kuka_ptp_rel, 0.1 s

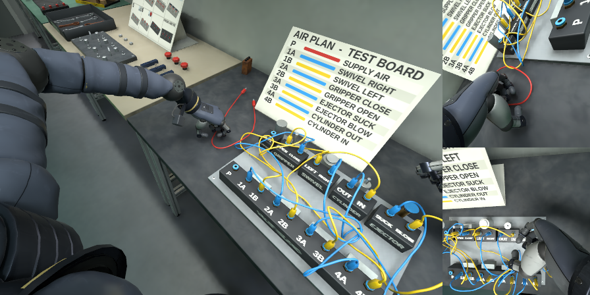R joints 73 60 -58 109 93 -88 106, 494 -196 184, -19 76 -63, 53 -46 -71, 7, tips 17 32 107, 18 63 107, 7 44 74, -10 40 66, -22 39 60. L joints 101 56 -127 89 -52 32 126, 563 280 3, 5 3 -100, -49 87 0, 16, tips 17 -24 106, 18 -67 108, 6 -44 74, -10 -40 66, -21 -39 59. Torso joints 681. Base. Head 26 49. Camera 121 34 528, 59 29 -75, 44 -90 0

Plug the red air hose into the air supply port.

L: PTP_REL {A1 -0.84, A2 -0.09, A3 0.20, A4 -0.31, A5 0.17, A6 -0.42, A7 -0.55}
L: GRIP(14.0)
L: SET_thumb({thumb_x 0.2, thumb_y 1.2, thumb_z 0.7})
L: SET_index({index_x 0.0, index_y -2.6, index_z 1.0})
L: SET_middle({middle_x -1.0, middle_y 0.0, middle_z 2.0})
L: SET_ring({ring_x 0.0, ring_y -1.0, ring_z 0.8})
L: SET_little({little_x 0.0, little_y 1.0, little_z 1.0})
